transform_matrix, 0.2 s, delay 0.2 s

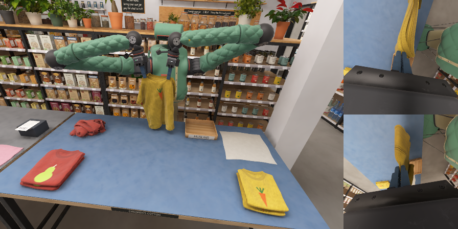R 424 -208 423, 7 25 -97, -97 25 0, 4. L 461 -65 426, -4 -15 -99, -97 25 0, 3. Base. Camera 1421 -214 711, -86 16 -49, 16 99 5
right matrix: -0.241 -0.968 0.069 0.424 -0.935 0.250 0.251 -0.208 -0.260 -0.004 -0.966 0.423; gripper: 0.004
left matrix: -0.249 -0.968 -0.037 0.461 -0.956 0.252 -0.152 -0.065 0.156 -0.003 -0.988 0.426; gripper: 0.003
base: 0.000 0.000 0.000

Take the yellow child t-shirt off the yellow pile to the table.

right matrix: -0.247 -0.968 0.042 0.471 -0.934 0.249 0.257 -0.220 -0.259 0.025 -0.965 0.361; gripper: 0.006
left matrix: -0.244 -0.968 -0.063 0.507 -0.957 0.251 -0.145 -0.076 0.156 0.025 -0.987 0.363; gripper: 0.000
